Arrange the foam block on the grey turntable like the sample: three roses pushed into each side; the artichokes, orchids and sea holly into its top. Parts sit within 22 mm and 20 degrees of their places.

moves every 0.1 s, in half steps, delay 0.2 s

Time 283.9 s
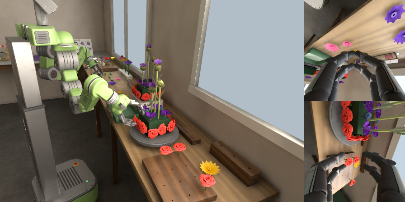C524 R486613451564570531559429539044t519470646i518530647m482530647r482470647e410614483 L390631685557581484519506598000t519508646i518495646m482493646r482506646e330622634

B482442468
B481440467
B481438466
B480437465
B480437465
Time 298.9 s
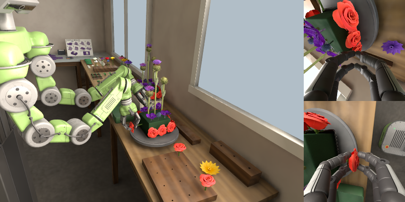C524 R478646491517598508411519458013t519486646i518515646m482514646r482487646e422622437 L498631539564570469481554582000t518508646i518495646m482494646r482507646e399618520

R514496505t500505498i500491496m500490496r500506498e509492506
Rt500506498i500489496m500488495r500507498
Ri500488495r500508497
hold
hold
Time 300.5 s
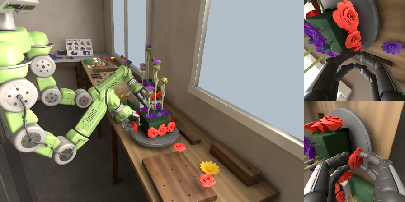C524 R480642491555574539429566476034t519475646i518526646m482524646r482478646e404640419 L498631539564570468481554582000t518509646i518496646m482494646r482507646e399618520

hold
Ri500497500
R498498497503500498500 L498496497
R502498499512504486500
R507498500521506478500
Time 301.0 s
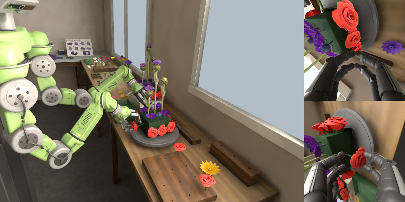C524 R481642492557572540430568477045t518470647i518531647m482530647r482471647e403641418 L498631540564570468481554582000t518509646i518496646m482494646r482507646e399618520

R514496502519504479500
R522496506512502486500m500498499
R524498510
R524500510i500496500m500495499
R520500508i500496499m500495499
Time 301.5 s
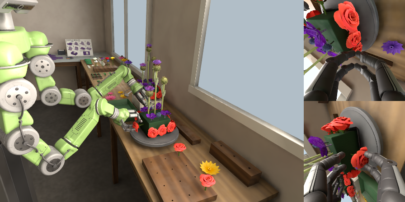C524 R484641492567558547440579489047t518470647i518533647m482533647r482471647e399643413 L498630539564570469481554582000t518509646i518496646m482494646r482507646e399618520

R515498507i500495499m500494499
hold
Ri500496500
Ri500496500m500495500
hold
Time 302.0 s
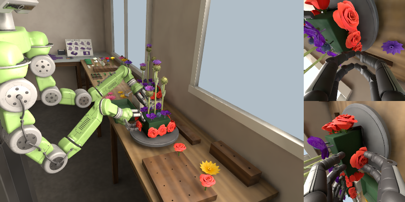C524 R487641494567558547440579489045t518470647i518531646m482531646r482471647e401643415 L498631539564570469481554582000t518509646i518496646m482494646r482507646e399618520

R500496497m500495500
R486492491m500495499
R473482483502504503500
R477464482505514516500i500501500m500499500
R493444487506526533500m500503501
R510430490510534545500i500502500
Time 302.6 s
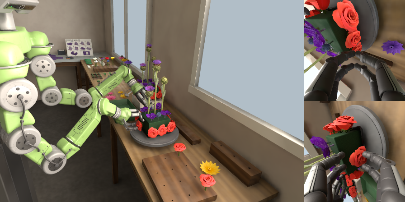C524 R483637492566560545436576493041t518470647i518527646m482526646r482471647e400642415 L498631539564570469481554582000t518509646i518496646m482494646r482507646e399618520

R522424489515540548500i500502500
R530424483519542550500 Lr500496499
R534430478525544548500m500501500
R536438471530546545500
R537450466535546541500 Li500503498r500496498
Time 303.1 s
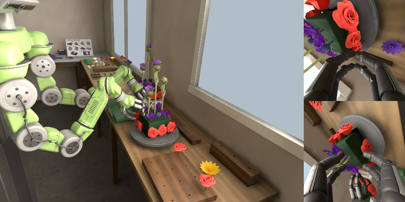C524 R488621489552578535415545526044t518470647i518530646m482529647r482471647e419626430 L498631540564570469481554582000t518509646i518496646m482494646r482507646e399618520

R541460461541546537500
R545472457545546532500
R549484452547544528500
R550496449548544525500
R550512444550544525500
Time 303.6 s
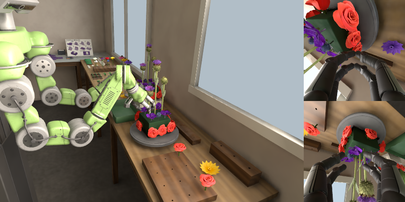C524 R501610478540578547430493571044t518470647i518530646m482530647r482471647e429617423 L498631539564570469481554582000t518508646i518495646m482493646r482506646e399618520

R549526442550542525500
R550538439552538527500
R550550436552536527500e487542448
R552560435554536527500e483546453 Lr500497499e499492498
R551568434554534527500
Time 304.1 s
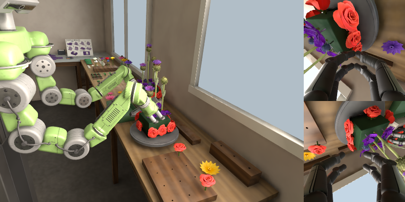C524 R514616465543564564464448577044t518470647i518530646m482530647r482471647e428625409 L498631539564570469481554582000t518508646i518495646m482493646r482506646e399619520

R549570432554532527500
R548578433553530526500
R542572442548528522500 Lm500503498
R536564451541522519500
R529550462531518515500
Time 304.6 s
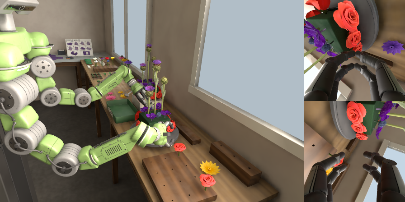C524 R528635448550541576502411546044t518470647i518530646m482530647r482471647e422634400 L498631539564570469481554582000t518508646i518495646m482493646r482506646e399617520

R520540470523514511500
R508522484514508505500 Lt500497499
hold
R497498500500500500500
hold
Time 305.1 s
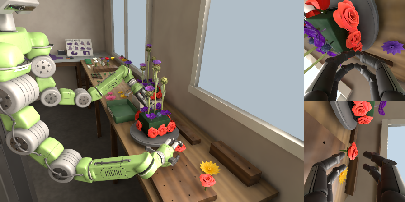C524 R534645440556529578516404523044t518470647i518530646m482530647r482471647e422636398 L498631539564570469481554582000t518508646i518495646m482493646r482506646e399617520

hold
Lm500504499
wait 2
R497498502
Lt500498499
R497498502
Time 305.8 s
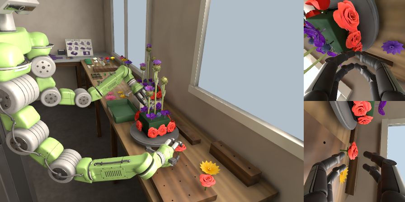C524 R534645440556529578517404524044t518470647i518530646m482530647r482471647e422636398 L498631539564570469481554582000t518508646i518495646m482493646r482506646e399617520

hold
hold
hold
R505504514t500506500i500496500m500494500r500505500
R513512528
R519516536t500506500i500495500r500505500
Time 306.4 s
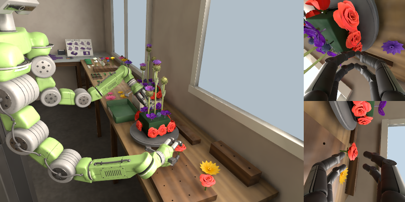C524 R534645441556529578517404524044t518470647i518530646m482530647r482471647e423636398 L498631539564570469481554582000t518508646i518495646m482493646r482506646e399617520

R524516540t500506500i500496500m500494500r500505500
R521514536t500506500i500496500m500494500r500505500
R518510529t500506500i500496500m500494500r500505500
R511506519t500506500i500496500m500494500r500505500
R505502511t500506500i500496500m500494500r500505500
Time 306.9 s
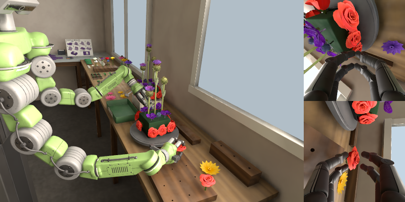C524 R540650450556529578516404524027t518480647i518524646m482521647r482478647e428634401 L498631539564570469481554582000t518508646i518495646m482493646r482506646e399618520

Rt500506500i500496501m500494500r500505500
Rt500500499i500496500m500499499r500505500
Ri500495500r500505500
Ri500494500r500501500
Ri500498500
